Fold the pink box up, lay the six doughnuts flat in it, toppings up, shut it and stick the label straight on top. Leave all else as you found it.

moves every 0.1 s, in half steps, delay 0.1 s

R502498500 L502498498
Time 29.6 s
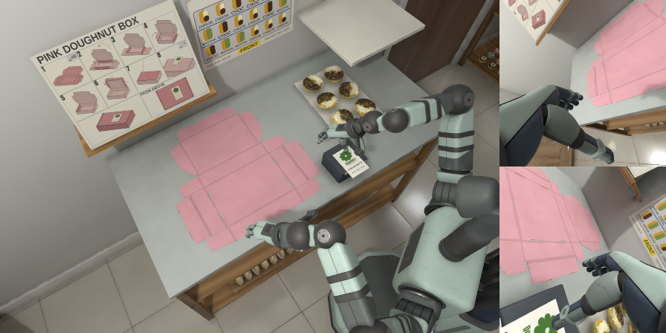C559 R556757421500600500412500548081t513490603i518589604m503590605r489590602e641709427 L498739334501600500588499452081t513510603i518411604m503411605r489410602e551701265

R502496498 L502496500
R502490498e498492500 L502492500e498492502
R502482500e498482500 L502482498e498484500
R502474500e498474500 L502474498e498476500
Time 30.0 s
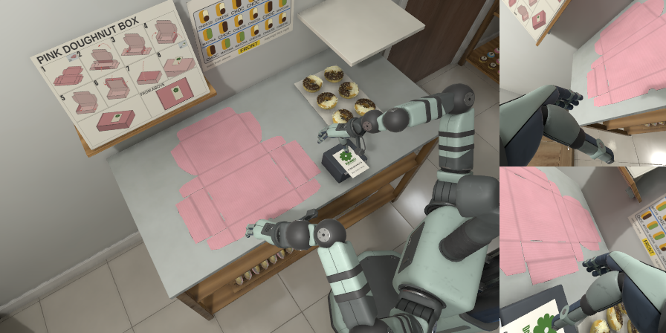C559 R556756421500600500412500548081t513490603i518589604m503590605r489590602e641708427 L498738334501600500588499452081t513510603i518411604m503411605r489410602e551700265

R502468498e498468500 L502468500e498468502
R502460498e496462501 L502460500e498462502
R502452500e498458498 L502452498e501458504
R502446500e499456496 L502448498e503456505
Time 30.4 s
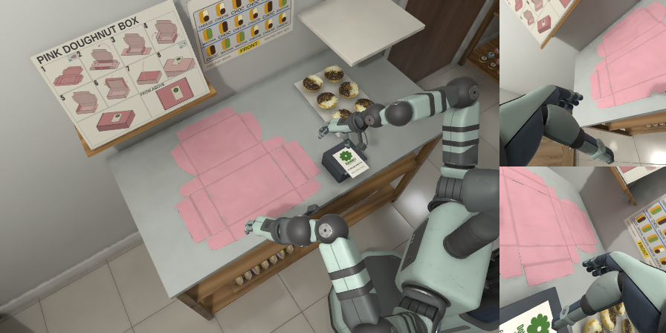C559 R556748421500600500412500548081t513490603i518589604m503590605r489590602e641701426 L498730334501600500588499452081t513510603i518411604m503411605r489410602e551693265

R502452498e498458498 L502452500e501458504
R502458498e498458498 L502456500e498460502
R502460500e498460500 L502458498e498460502
R502458498e498460500 L502458498e498460502
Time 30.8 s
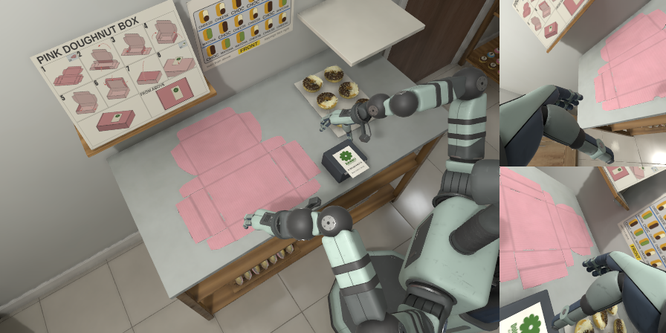C559 R556738421500600500412500548081t513490603i518589604m503590605r489590602e642692426 L498720334501600500588499452081t513510603i518411604m503411605r489410602e551683266

R502460498e496460501 L502462498e498460500
R502460498e496460501 L502460500e498460500
R502458500e498460500 L502456498e498460502
R502458500e498460500 L502458498e498460502
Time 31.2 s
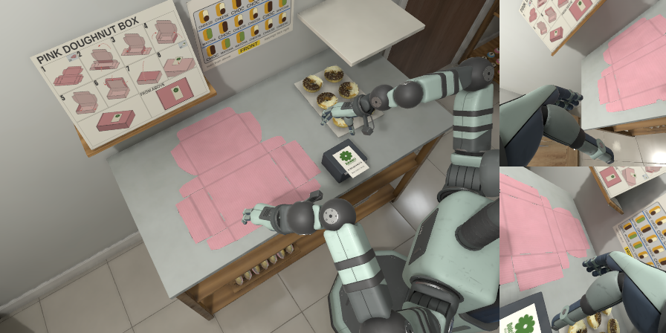C559 R556729421500600500412500548081t513490603i518589604m503590605r489590602e642683426 L498710334501600500588499452081t513510603i518411604m503411605r489410602e552674265

R502456498e498458498 L504458499e498460502
R502458498e498460500 L504458499e498460502
R502460500e498462500 L502460498e498460502
R502462500e496462501 L502462498e498462500
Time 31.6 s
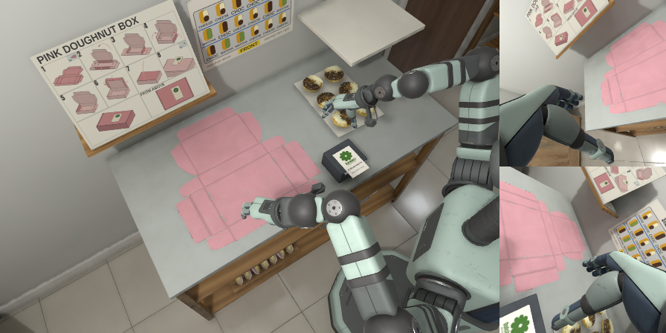C559 R556720421500600500412500548081t513490603i518589604m503590605r489590602e642673426 L498701334501600500588499452081t513510603i518411604m503411605r489410602e552665265

R502458498e498460500 L502460500e498460502
R502458498e498460500 L502460500e498460502
R502458498e498460500 L502458498e498460502
R502460500e498460500 L502458498e498462500
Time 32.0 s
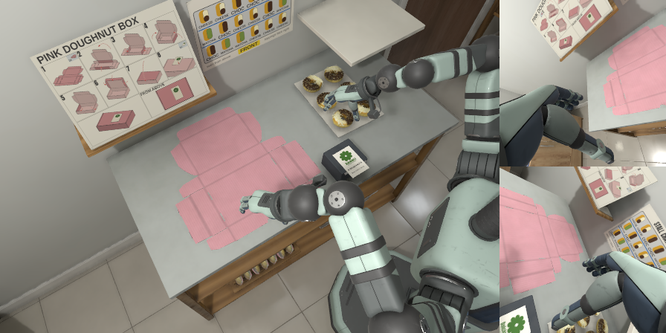C559 R556711421500600500412500548081t513490603i518589604m503590605r489590602e642665426 L498693334501600500588499452081t513510603i518411604m503411605r489410602e552656265

R502460500e498460500 L502458498e498460502
R502458498e498460500 L502460498e498460502
R502458498e498460500 L502460500e498460502
R502460498e498460500 L504460499e496462503
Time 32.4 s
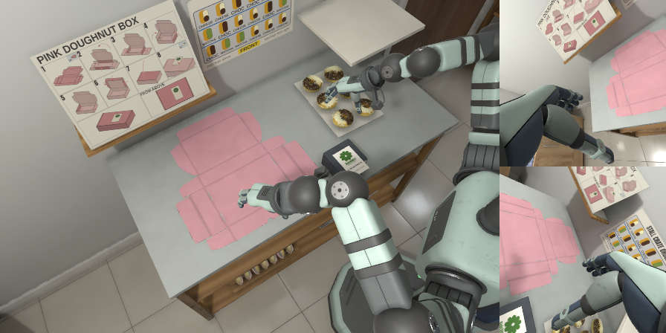C559 R556702421500600500412500548081t513490603i518589604m503590605r489590602e642656426 L498684334501600500588499452081t513510603i518411604m503411605r489410602e552647265

R502460498e498460500 L504458497e498462502
R504458499e498460500 L502458498e498460502
R504458499e498460500 L502458500e498460502
R502458498e496460501 L502458500e498460502
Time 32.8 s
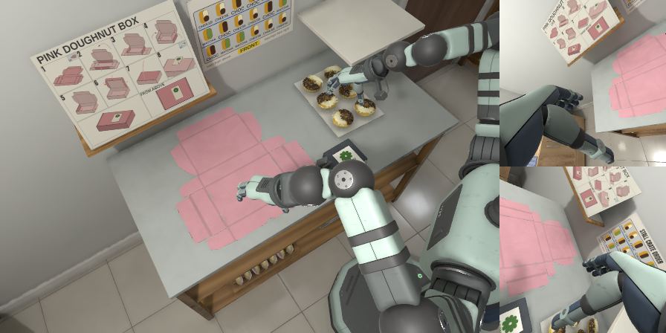C559 R556693421500600500412500548081t513490603i518589604m503590605r489590602e642647426 L498675334501600500588499452081t513510603i518411604m503411605r489410602e552638265

R502458498e496460501 L502460498e498460502
R502462498e496460501 L502462498e496462501
R502470498e497464505 L504470497e493464497
R502478500e497474505 L504478497e496472499
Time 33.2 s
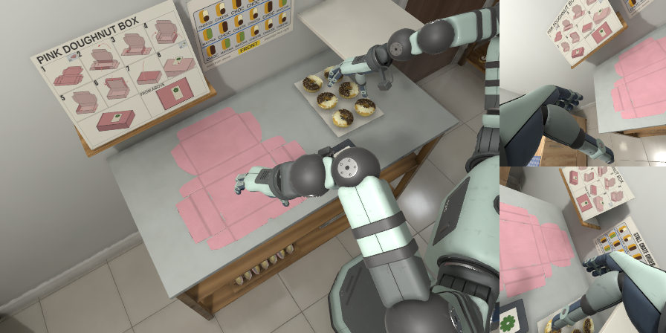C559 R556684421500600500412500548081t513490603i518589604m503590605r489590602e642638426 L498666334500600500588499452081t513510603i518411604m503411605r489410602e551629265

R502486500e498486500 L502486500e496486501
Le498496502
hold
hold
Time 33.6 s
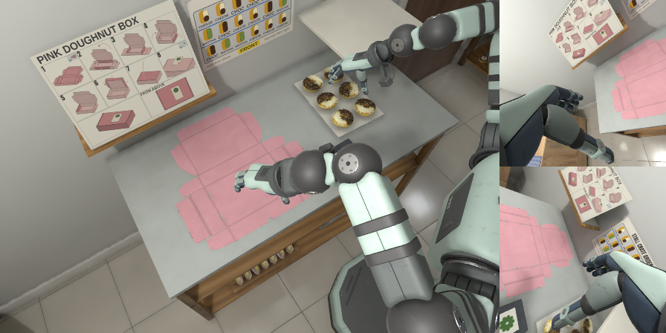C559 R556683421500600500412500548081t513490603i518589604m503590605r489590602e641634427 L498664334501600500588499452081t513510603i518411604m503411605r489410602e551625265

hold
B501502499
B503508495
B505515490
B508523485
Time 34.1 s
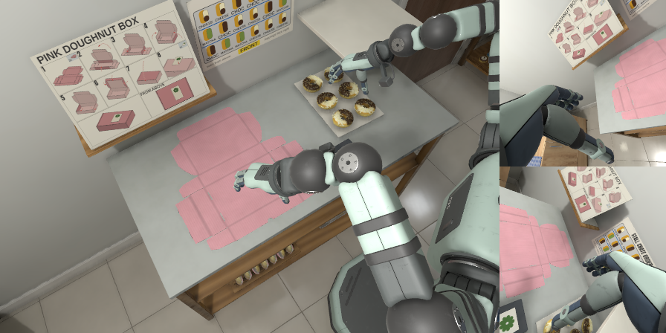C559 R556682421499600500412500548081t513490603i518589604m503590605r489590602e641634426 L498664334500600499588499452081t513510603i518411604m503411605r489410602e549625264

B510531481
B513538476
B515543472
B518548469
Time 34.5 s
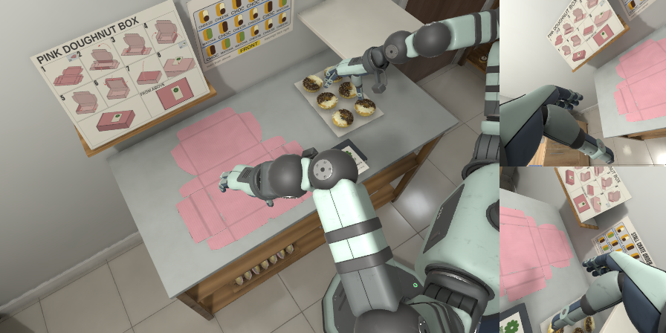C559 R552682416499600500415500553081t513490603i518589604m503590605r489590602e637634416 L489664333500600500585499447081t513510603i518411604m503411605r489410602e536626260

B519553466
B521557464
B522559462
B523562460
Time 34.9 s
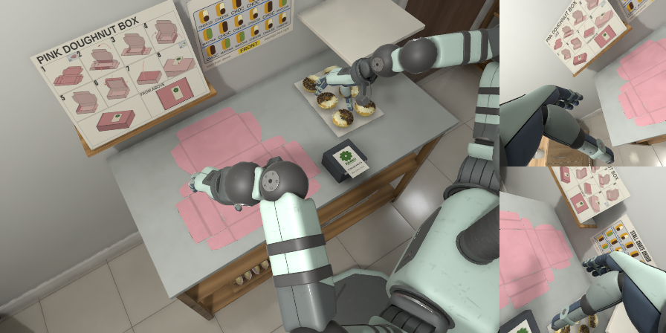C559 R544682408499600500421500562081t513490603i518589604m503590605r489590602e629634399 L472664332500600499579499438081t513510603i518411604m503411605r489410602e512625255

B523563459
B524564459
R502498498 B524563459
B523562460
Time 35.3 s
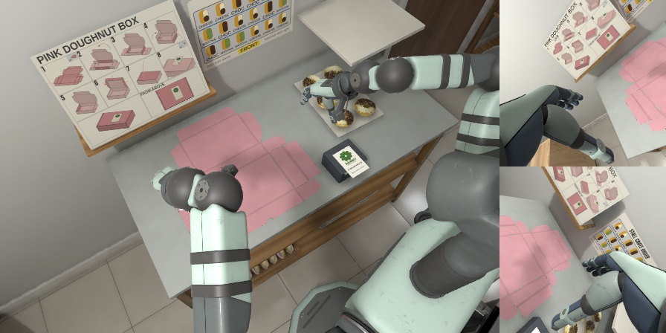C559 R533682400500600500430500571081t513490603i518589604m503590605r489590602e616634381 L452664333500600500570499429081t513510603i518411604m503411605r489410602e483625252

B521559462
B520556464
B519552466
B517547469
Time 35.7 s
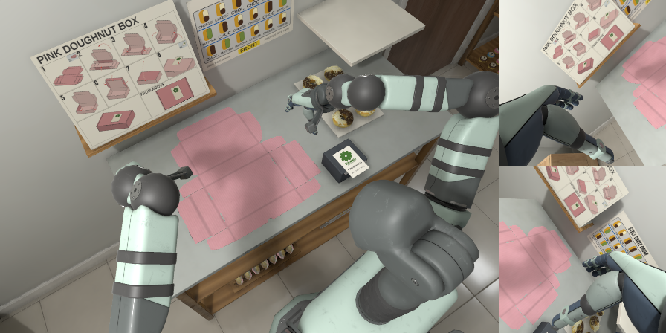C559 R521682393500600500439500579081t513490603i518589604m503590605r489590602e602634364 L433664336501600499561499421081t513510603i518411604m503411605r489410602e454625252

B515542473
B513536477
B510529481
B508521486
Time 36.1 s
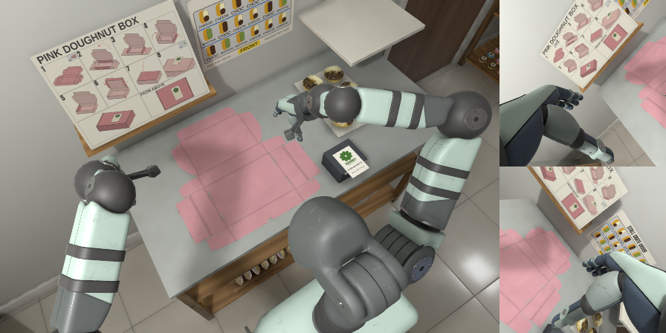C559 R513682389500600500446500584081t513490603i518589604m503590605r489590602e591634353 L420664340501600499554499416081t513510603i518411604m503411605r489410602e434625254

B505514491
B502507496
hold
hold
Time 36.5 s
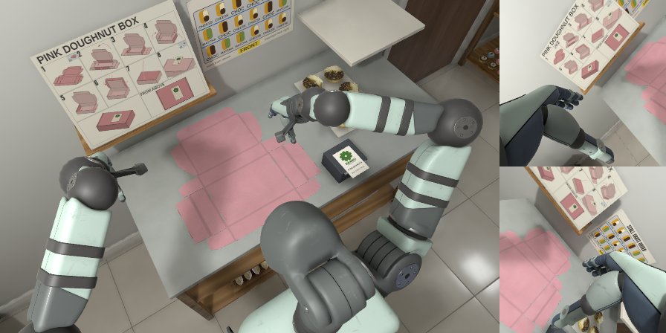C559 R510682388500600500448500586081t513490603i518589604m503590605r489590602e587634350 L416664342501600499552499414081t513510603i518411604m503411605r489410602e427625256

hold
hold
hold
hold
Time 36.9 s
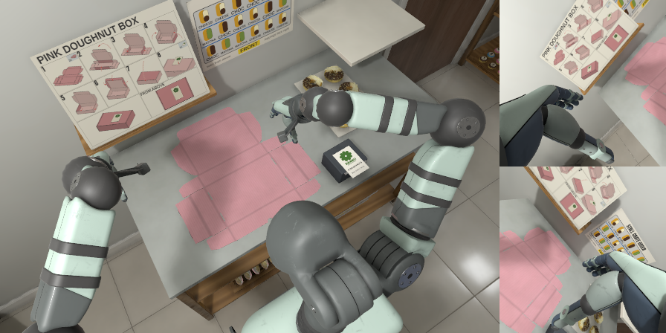C559 R510682388499600500448500586081t513490603i518589604m503590605r489590602e587634350 L417664342500600499552499414081t513510603i518411604m503411605r489410602e427625256

hold
hold
R512536500500486500500 L512540508500510500500
R519576504500470498500 L520582518500522500500
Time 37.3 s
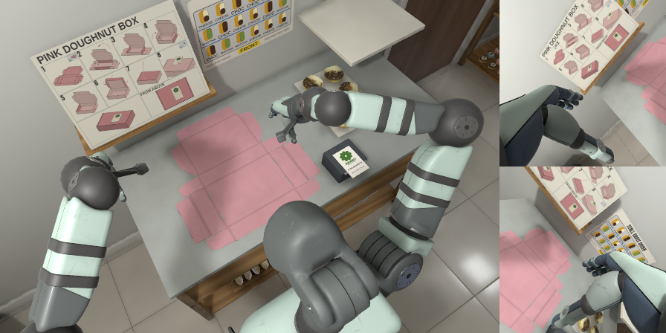C559 R510682388500600500448500586081t513490603i518589604m503590605r489590602e587634350 L416664342500600499552499414081t513510603i518411604m503411605r489410602e427625256

R522592510497464496500 L522598526498526500500
R522590510498464498500 L522596526498526500500
R522588506500464498500 L521596524500526500500
R523586503500466498500 L523594520500524500500
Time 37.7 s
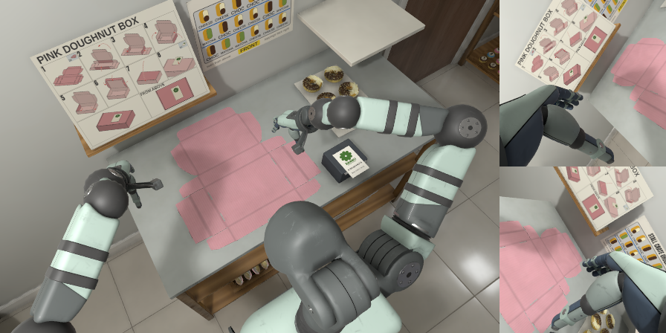C559 R514701390501600499429502570081t513490603i518589604m503590605r489590602e596646355 L421684347500600498536498407081t513510603i518411604m503411605r489410602e419632258

R523586501500466498500 L522596518500524500500e470544531
R523588503500464498500 L521596520500526498500e472548534
R522588506500464498500 L519596525500526498500e479546537
R522588508500466498500 L519596525500524500500e484546540
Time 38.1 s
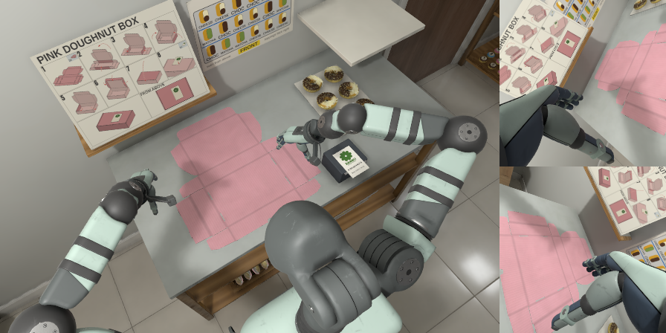C559 R519720391504600499413503549081t513490603i518589604m503590605r489590602e603659358 L426705352500600497517497401081t513510603i518411604m503411605r489410602e413642264

R522586506500466498500 L521594522500524500500e487548544
R521586504500464498500 L521594520498526500500e489550545
R521586504499464496500 L521596520500526500500
R522586506499466496500 L521596522500524500500
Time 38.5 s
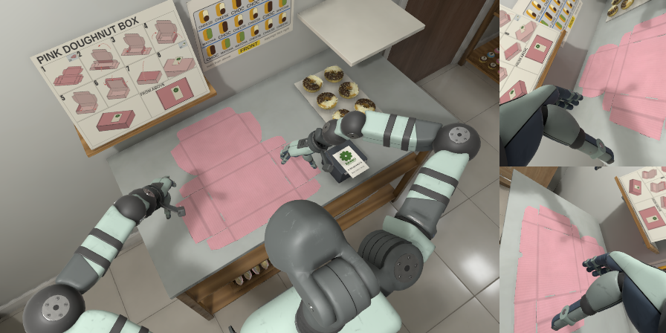C559 R524740393505600500403505524081t513490603i518589604m503590605r489590602e604667360 L430727358499600496498496400081t513510603i518411604m503411605r489410602e410652273

R522586506500466498500 L521596522500524500500
R522586506500464498500 L521594522500526500500
R522586506500464498500e463530526 L521596522500526500500
R521580504500468498500 L519596523500524500500
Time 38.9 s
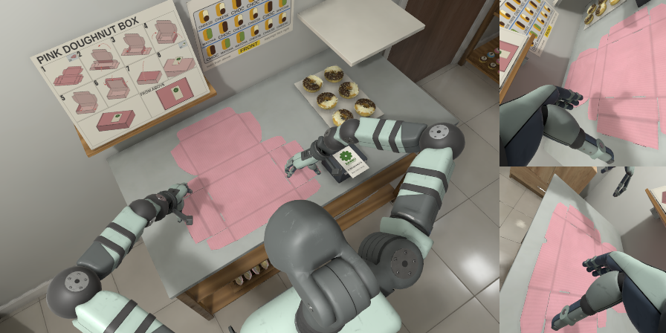C559 R530762396508600501401508494081t513490603i518589604m503590605r489590602e597674366 L436751364498600496476496403081t513510603i518411604m503411605r489410602e411667286

R512548500500480498500 L521596520498524500500
R504514497 L518586519500524500500
L512552510
R499496496 L504514499502504500500
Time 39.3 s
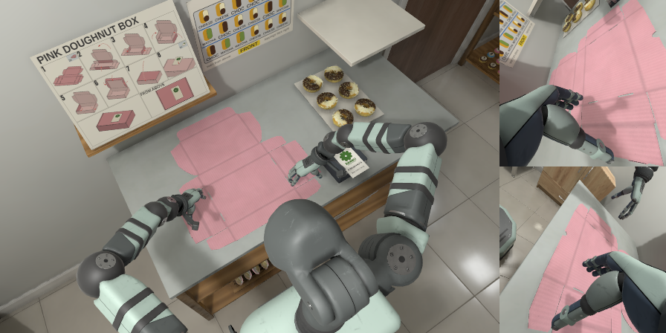C559 R532771396509600501402509481081t513490603i518589604m503590605r489590602e593676368 L439770369498600495460495408081t513510603i518411604m503411605r489410602e415677294

L499498496
L499498496
hold
hold
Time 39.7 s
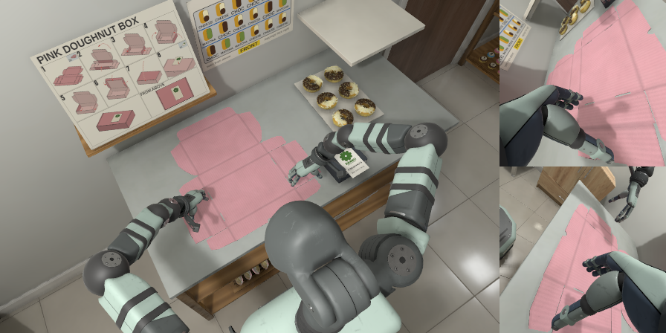C559 R532771396509600502402509482081t513490603i518589604m503590605r489590602e593676368 L440772369498600496458495409081t513510603i518411604m503411605r489410602e415679295

hold
R499496496 L499498496
hold
hold
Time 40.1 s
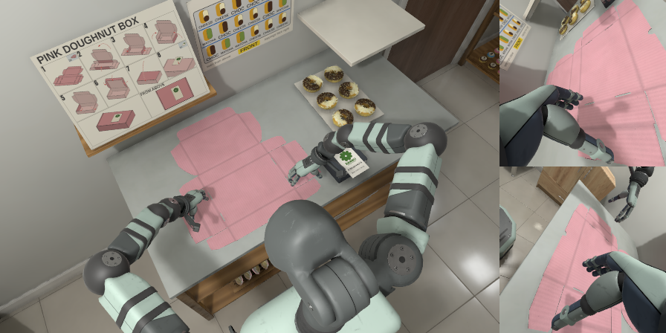C559 R532771396509600501402509482081t513490603i518589604m503590605r489590602e593676368 L440772369498600496459495409081t513510603i518411604m503411605r489410602e415679295

L499498496
hold
Lt504498501i500498499
Lt528480501i501489495m500493499r500498499
Lt548455491i503481490m500482495r499490496
